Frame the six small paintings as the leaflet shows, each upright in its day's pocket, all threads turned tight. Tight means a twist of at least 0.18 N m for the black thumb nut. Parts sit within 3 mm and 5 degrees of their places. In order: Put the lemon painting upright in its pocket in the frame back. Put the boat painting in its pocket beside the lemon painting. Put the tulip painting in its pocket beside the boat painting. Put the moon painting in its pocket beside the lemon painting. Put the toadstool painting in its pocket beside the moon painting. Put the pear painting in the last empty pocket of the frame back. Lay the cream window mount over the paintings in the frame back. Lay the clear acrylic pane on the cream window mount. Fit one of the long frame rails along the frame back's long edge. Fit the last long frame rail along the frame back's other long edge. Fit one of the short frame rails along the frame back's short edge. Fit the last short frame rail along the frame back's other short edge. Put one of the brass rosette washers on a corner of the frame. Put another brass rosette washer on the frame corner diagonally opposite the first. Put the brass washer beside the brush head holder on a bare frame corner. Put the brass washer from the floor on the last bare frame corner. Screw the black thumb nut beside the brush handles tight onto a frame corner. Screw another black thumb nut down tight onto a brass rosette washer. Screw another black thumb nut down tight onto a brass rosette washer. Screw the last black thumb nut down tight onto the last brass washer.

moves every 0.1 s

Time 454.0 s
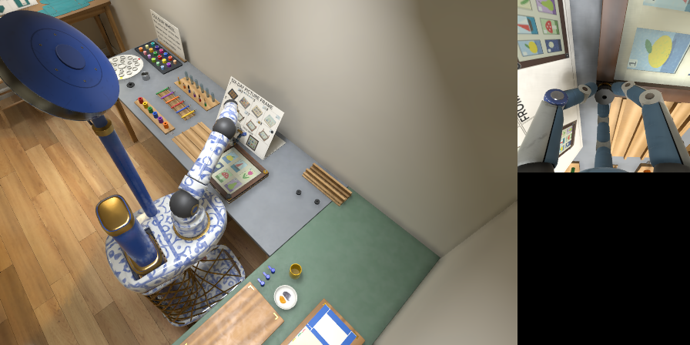C554 R464830546500600500405500470024t500481648i517511648m482510648e464733472

R500500500500501500500t500506497i493494496m509496496
R500500500500512500500
R500500500500526500500i493496497
R500500499500541500500
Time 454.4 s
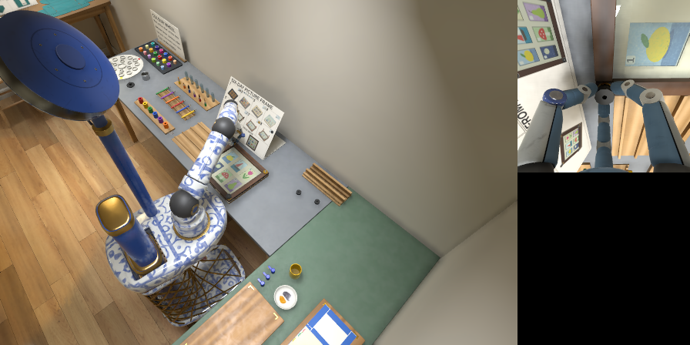C554 R464830546500600500401500487022t500482647i518509647m483510647e463733473

R500500499499551500500
R500500500499557500500t500507497i490496496m508495496
R500500500499558500500i489496495m509494495
R500500500499558499500t500508497i488496495m510494495
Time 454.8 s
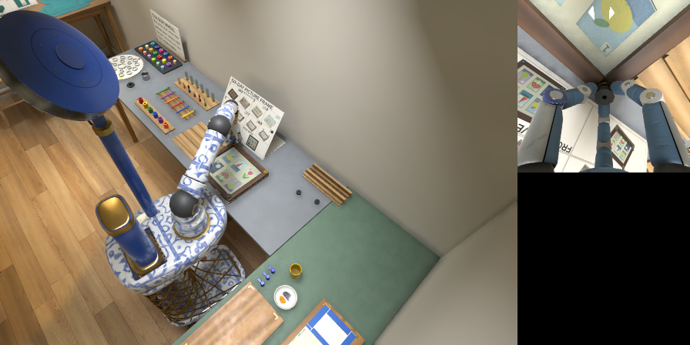C554 R464831546500600500415500552022t500482647i518509647m484510647e458731474

R499500500499558499500
R500500500500559500500m509494496
R500500500500559500500
R500500500499559500500
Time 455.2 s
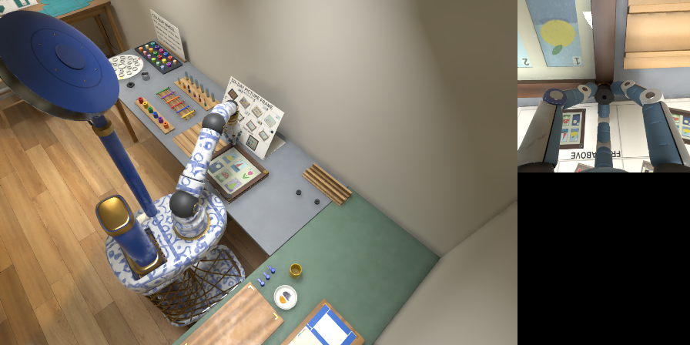C554 R464830545500600500493500600022t500482647i518509647m483509646e453729475

R500500501499558499500
R500500501500558499500
R500500501500559499500
R500500500500559500500
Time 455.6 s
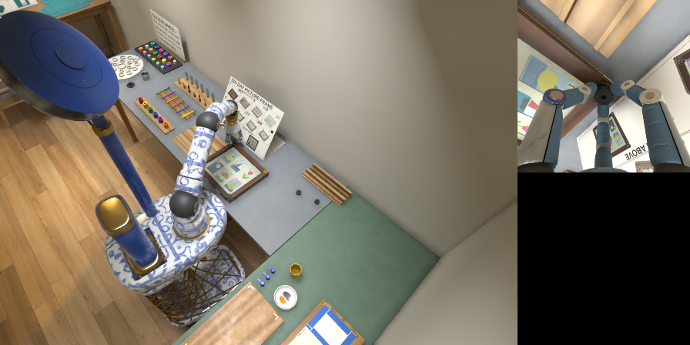C554 R464830546500600500570500571022t500481647i517509646m483509647e447728477

R500500500500558500500
R500500501500558500500
R501500501499559500500
R501500500499559500500
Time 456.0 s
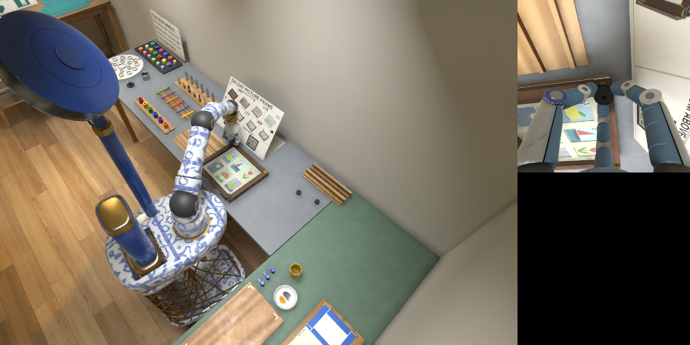C554 R464830546500600500600500495022t500481647i517509646m483509647e441729479

R500500500499558499500
R500500500500558499500
R501500500500558499500
R501500500499559500500
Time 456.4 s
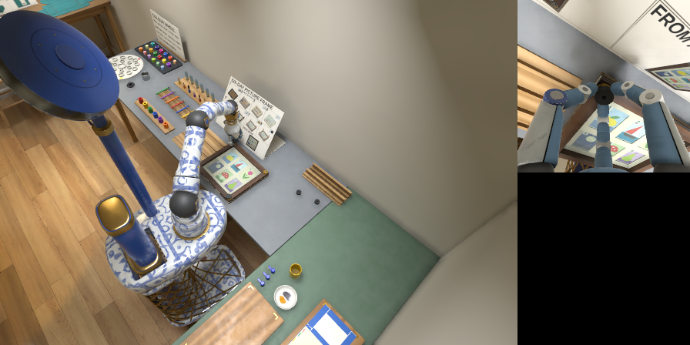C554 R464830546500600500562500422022t500482647i517510646m482509647e435730480

R500500500499558500500i490496496m511495495
R500500500500551499500
R500500500500541499500t500507497i491497496m510496496
R500500499500525500500t500503499i496498498m504498498
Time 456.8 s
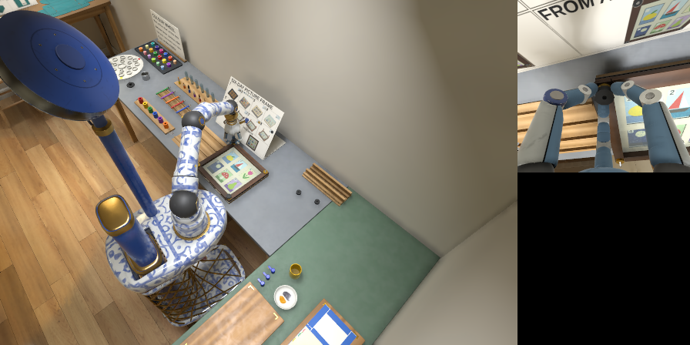C554 R464830546500600500494500400022t500482647i517510647m483510647e431732481

R501500499500508500500t500499500i499500500m499499500
R500500499500490500500t500498500i501500500m498500500
R500500500500475500500t500498500i501501500m498500500
R500500500500460500500t500498500i502501500m498501500
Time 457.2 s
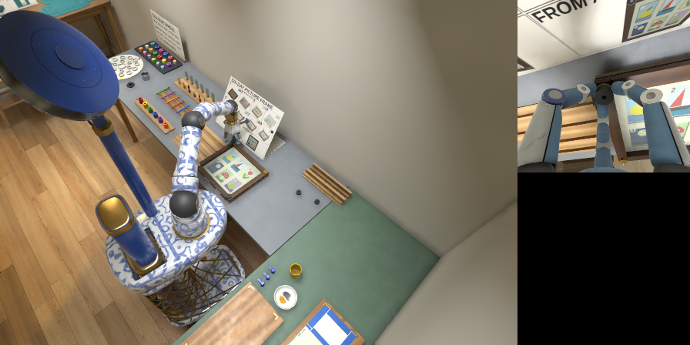C554 R464830546500600500502500400026t500479647i518511647m481510647e431731481

R500500500500449500500t500496500i503502500m496502500
R500500500500443500500m497502500
R501499500501442501500
R500499500501442501500m500501500
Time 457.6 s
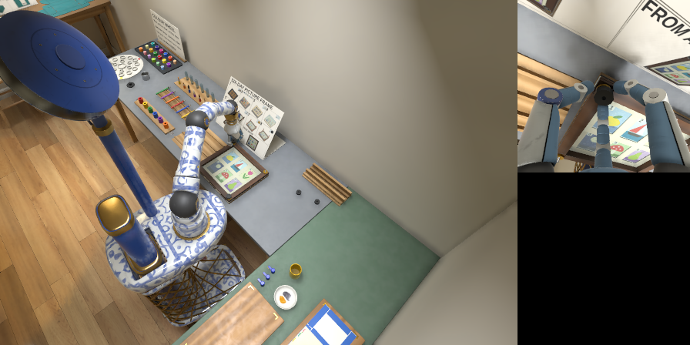C554 R464831546500600500572500431033t500476647i521512647m477512647e437730480

R500499499500441500500
R500500500500441500500
R500500500501442501500
R500500500501442501500m501500500
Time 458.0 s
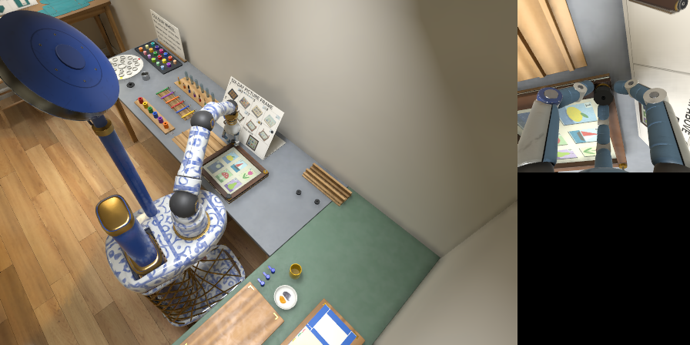C554 R464831546500600500600500508033t500475647i521512647m478512647e442729478

R500499500501442500500m501500499
R500499500500441500500
R501499499500441500500
R501500499500442501500
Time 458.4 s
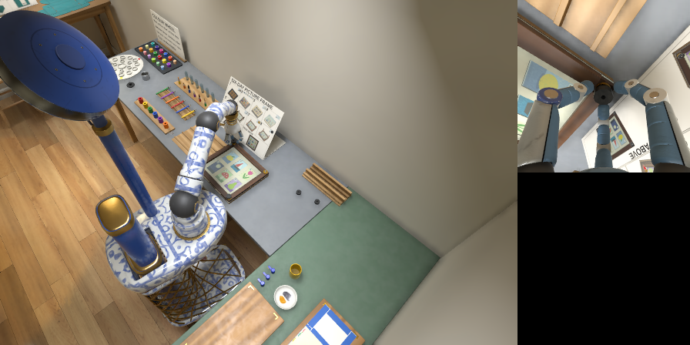C554 R464830546500600500559500580033t500475647i521512647m479512646e448728477

R500500500501442501500
R499500500501442500500
R500499500501441500500
R500499500500442500500
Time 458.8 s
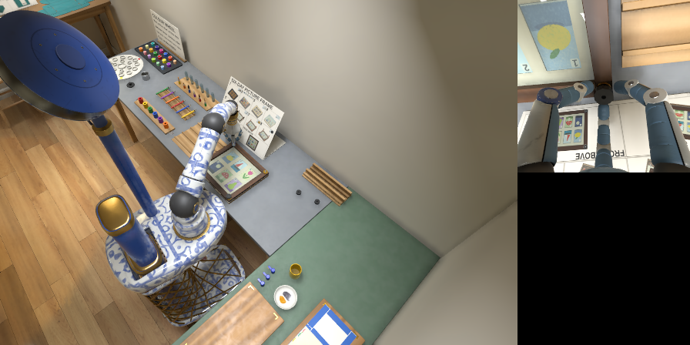C554 R464830546500600500479500598033t500475647i521512647m479512646e454729475

R501500500500442500500
R500500500500441500500
R500500499500441500500
R500500500501442501500
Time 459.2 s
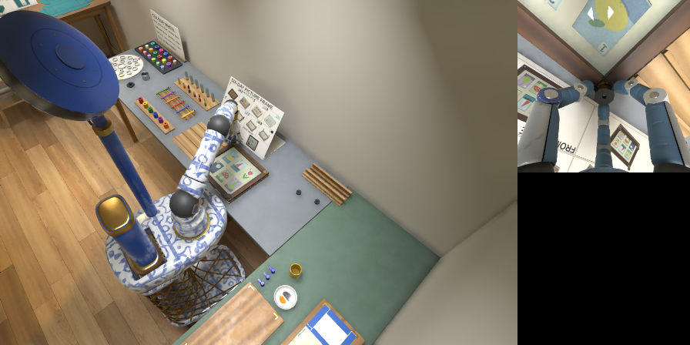C554 R464830546500600500413500549033t500475647i521512647m479512646e459731474

R500500500501443501500t500503499i498499499m501500500
R500500500500449500500t500506499i495497499m506497500
R500500499500459500500i495497500m509495501
R500499500501475500500t500505500m506497500
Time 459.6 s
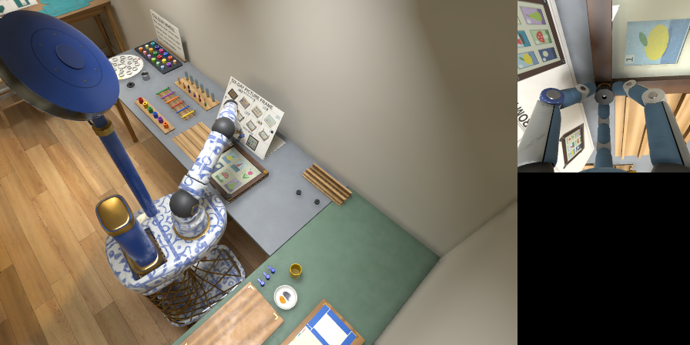C554 R464831546500600500402500479025t500480646i518511647m482510647e463733473

Rt500499500i500499500m501499499
R500500499500498500500t500503499i496497498m505498497
Rt500506497i492494495m510495494
R500500500500501500500t500509496i489493494m513493494
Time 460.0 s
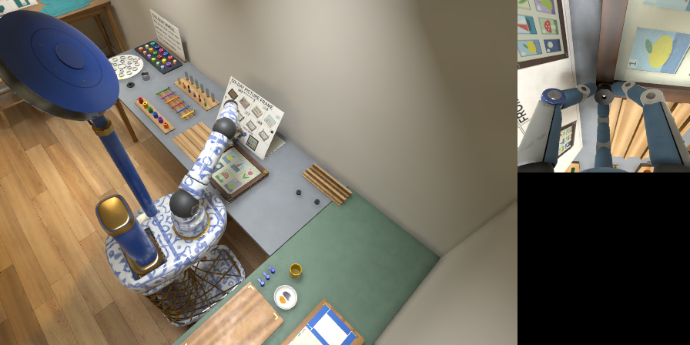C554 R464831546500600500405500470023t500481646i517511646m482510647e464733472

R500500500500512500500t500516492i481488488m521488487
R500500500500526500500t500520490i475485484m527485483
R500500500499541500500i475486484
R500499499499552500500t500520489i472486482m527485482
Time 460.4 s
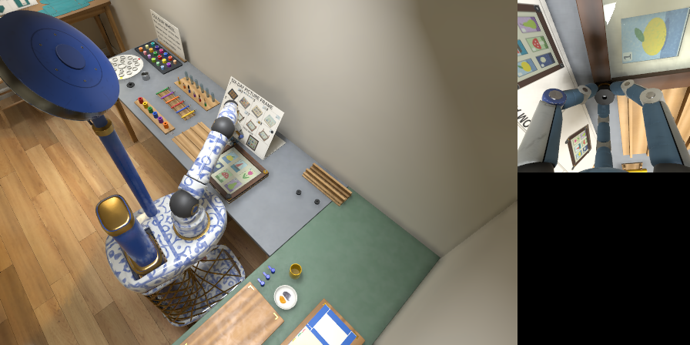C554 R464831546500600500400500503020t500483646i517508646m484509646e462732473

R500499499499557500500t500523487i469485479m530483478
R500499499499558499500t500525485i466484475m532481475
R499499500499559499500t500526483i465483473m533480472
R499499500500559500500
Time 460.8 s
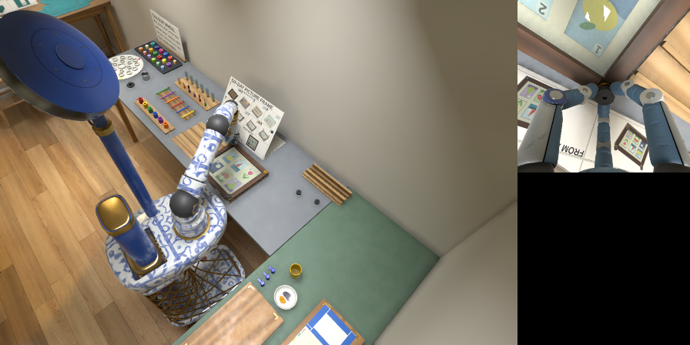C554 R464831546500600499436501576020t500483645i517509646m484509646e456730475

R499499500500559500500m534481473
R500499501499559500500
R499499501499559500500
R500499501500559499500t500526484i464484473m533481473
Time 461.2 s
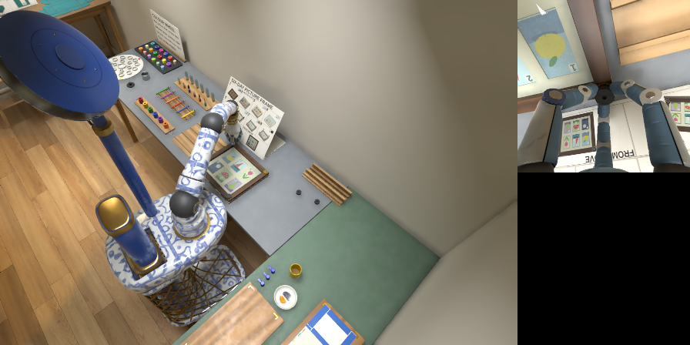C554 R464831545500600500515501599020t500483645i517508645m485509645e451729476

R500499501500559499500
R500499501500558500500
R500499501500550500500
R500499501500540500500
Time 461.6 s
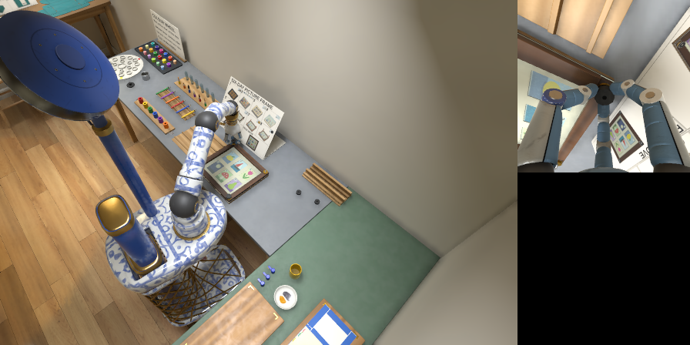C554 R464831545500600500582500558020t500483645i517508645m484509645e446728477

R500499501499534500500i464486474
R501499501499533500500
R501499501500532499500
R501499501500532499500
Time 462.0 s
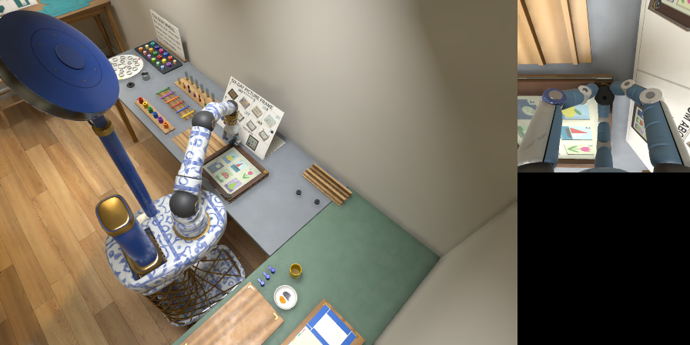C554 R464831545500600500599500513020t500483645i517508645m485509645e442729478

R501499501500533500500
R501499501500533500500i463487473m532479473
R501499501500533500500
R501499501500532499500
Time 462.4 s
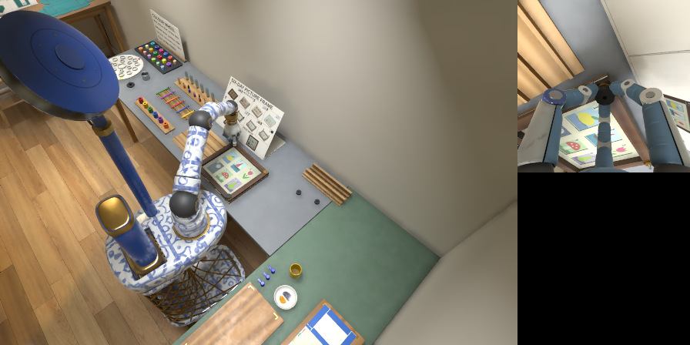C554 R463831545500600500594500466020t500483645i518508645m485510645e439729479

R501499501500526500500
R502499501500517500500i462489473m531477473
R502499500500512500500
R501499500500511500500
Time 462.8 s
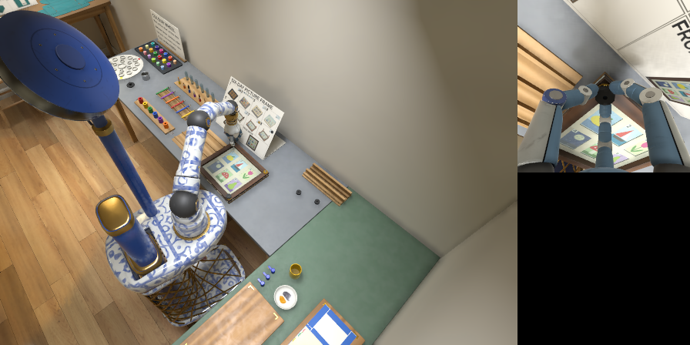C554 R464831546500600500581500441020t500484645i518507645m486511645e437729480

R501499500500511500500t501525484i461491473m530475473
R500500500500496500500
hold
hold
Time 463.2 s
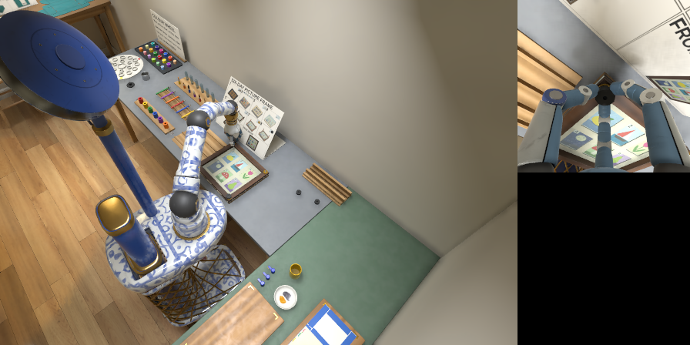C554 R464831546500600500581500441019t500484645i517508645m485510646e437730480

hold
Rt501525485i461490473
R500499499500500500500t500513494i478492489m518486489
R500499499500498500500t500500499i499500500m501500500
R500500499500497500500t500499500i501500500m499500500
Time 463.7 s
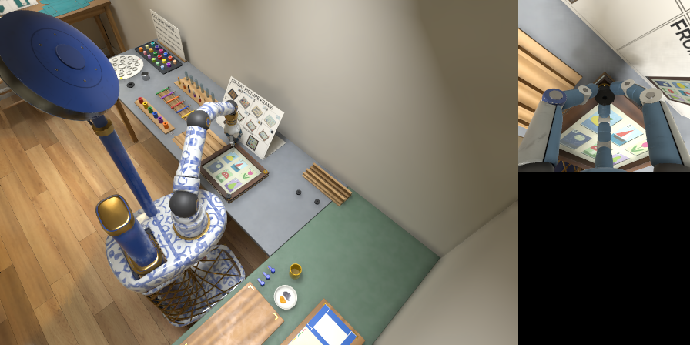C554 R464831546500600500582500443021t500483645i518508646m484510646e437729479

R500500500500497500500t500499500i501501500m499500500
R500500500500497500500t500499499i500501499m498500499
R500500500500496501500t500498499i501502499m498501499
R500500500500496501500t500493500i504504500m494503500
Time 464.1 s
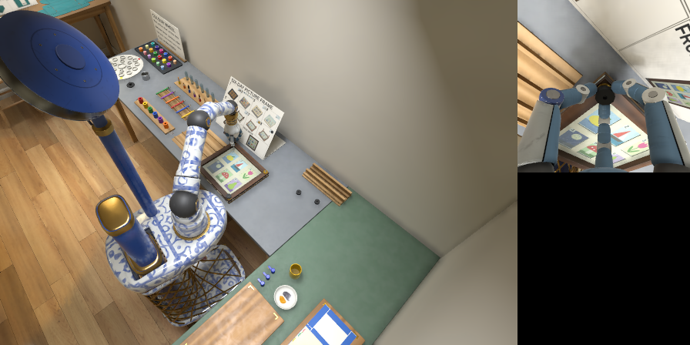C554 R464831546500600500585500447026t500480645i520510646m482511646e438729479

R500500500500496500500t500493501i505505500
Rt500494502i503503501
hold
hold
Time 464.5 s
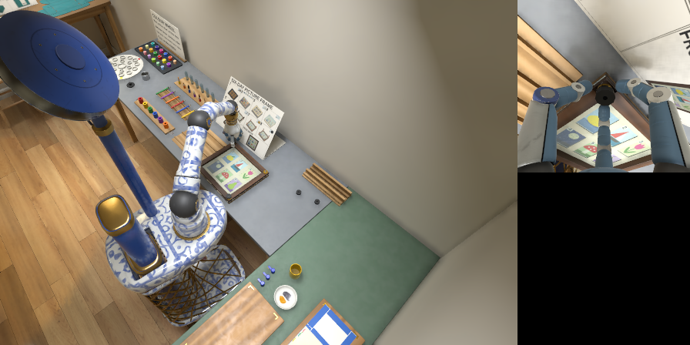C554 R464831546500600500587500450038t500473646i524514646m477514646e438729479

R500490499500499500500
R502480498500497500500
R509476492500488500500m499499500
R519479484500477500500
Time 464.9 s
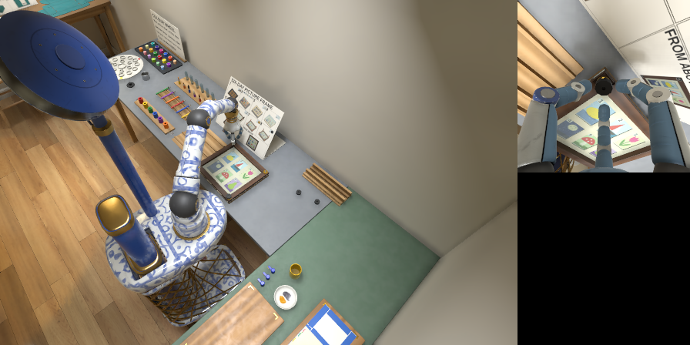C554 R465825544500600500590500457038t500473647i524513646m477514646e439725477

R530483474500467500500
R536488467500461500500
R539492464500459501500
R541495464500458501500
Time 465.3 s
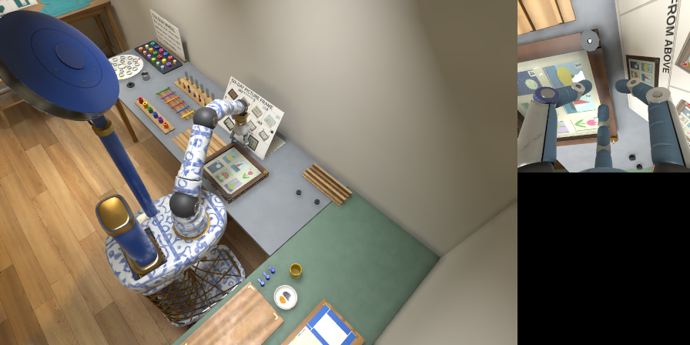C554 R479819532500600500600500508038t500473647i524513646m476513646e449716469

R541497464500458500500
R541498464500458500500
R541498464500458500500
R541499463500458500500
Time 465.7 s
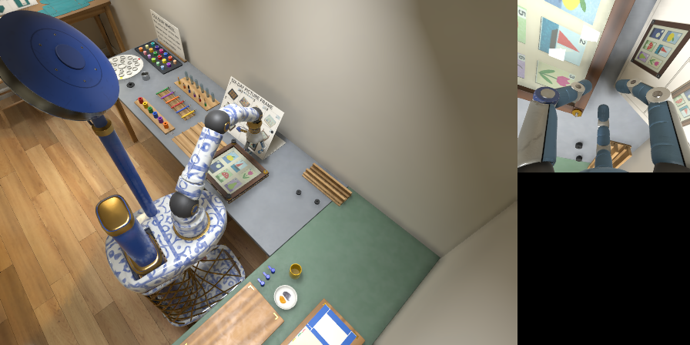C554 R496818517500600500577500563038t500473647i524513646m476513646e461711459

R541500463500458500500
R541501464500458500500
R541503463500458500500
R540503463501458500500
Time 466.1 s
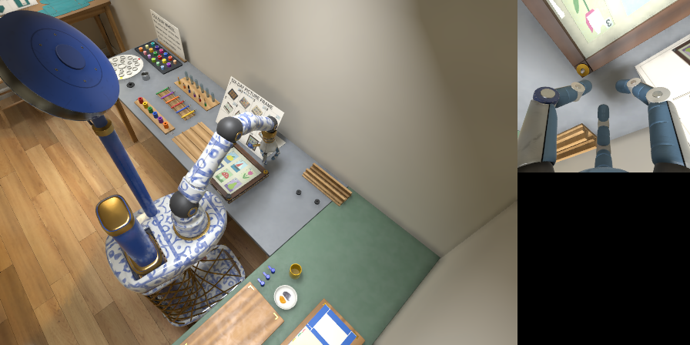C554 R513819501500600500527500596038t500473647i524513646m476513646e474710448

R540503464501458500500
R541504464501458499500
R541506464500458499500
R540508464500458500500
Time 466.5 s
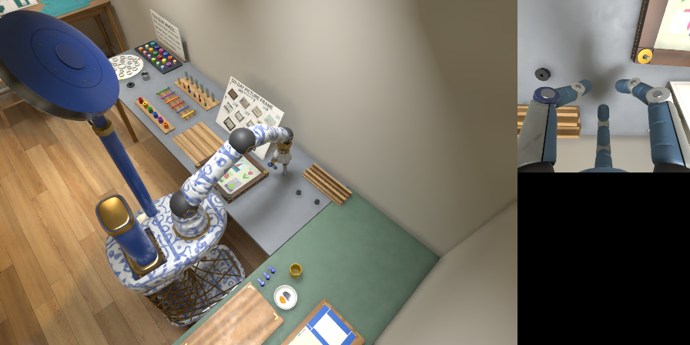C554 R528821488500600500475500597038t500473647i524513646m476513646e485713437

R540509464500458500500
R539512465501458499500
R535516467501460499500
R530519472500464499500
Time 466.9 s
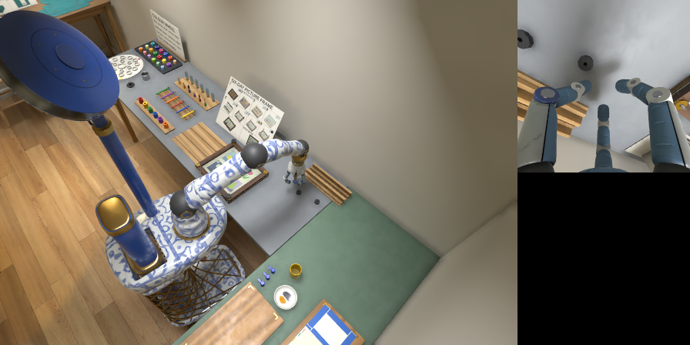C554 R545825473500600500424500565038t500473647i524513646m476513646e496721425

R521520481500472499500
R512518490500480500500
R504511496500489500500
hold
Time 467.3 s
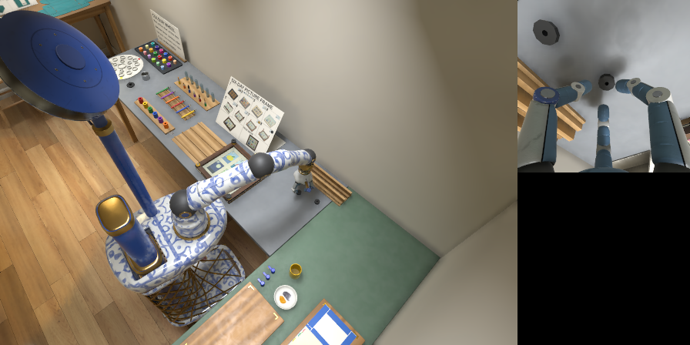C554 R553833466499600500405499532038t500473647i524514646m476513646e501728422

R500500500
hold
R500501500
R498507498
